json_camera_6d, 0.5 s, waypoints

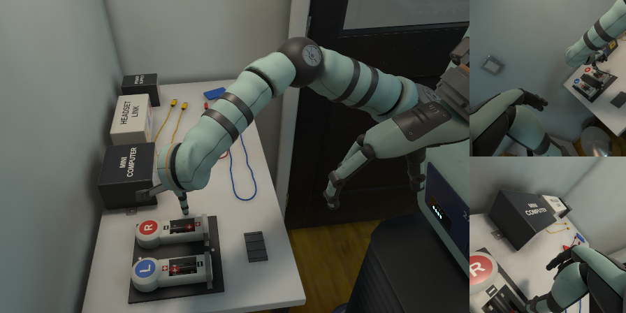R -109 88 741, 1 75 66, -20 -64 74, 37, tips 13 5 105, 12 74 106, 6 37 62. L 155 36 384, 2 75 66, 99 -11 9, 81, tips 13 10 103, 18 -89 104, 3 -90 105. Base. Camera 628, -2 -75 -66
{"right": {"position": [-0.109, 0.088, 0.741], "rotation": [-0.979, 0.145, -0.145, -0.204, -0.641, 0.739], "gripper": 0.037, "thumb": [0.013, 0.005, 0.105], "index": [0.012, 0.074, 0.106], "middle": [0.006, 0.037, 0.062]}, "left": {"position": [0.155, 0.036, 0.384], "rotation": [-0.139, -0.650, 0.747, 0.990, -0.106, 0.092], "gripper": 0.081, "thumb": [0.013, 0.010, 0.103], "index": [0.018, -0.089, 0.104], "middle": [0.003, -0.090, 0.105]}, "base": [0.000, 0.000, 0.000]}

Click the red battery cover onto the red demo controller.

{"right": {"position": [-0.086, -0.049, 0.887], "rotation": [-0.748, 0.448, -0.490, -0.663, -0.480, 0.574], "gripper": 0.044, "thumb": [0.013, 0.001, 0.104], "index": [0.012, 0.079, 0.105], "middle": [0.006, 0.037, 0.062]}, "left": {"position": [0.156, 0.035, 0.386], "rotation": [-0.140, -0.649, 0.748, 0.990, -0.107, 0.092], "gripper": 0.081, "thumb": [0.013, 0.010, 0.103], "index": [0.018, -0.089, 0.104], "middle": [0.003, -0.090, 0.105]}, "base": [0.000, 0.000, 0.000]}
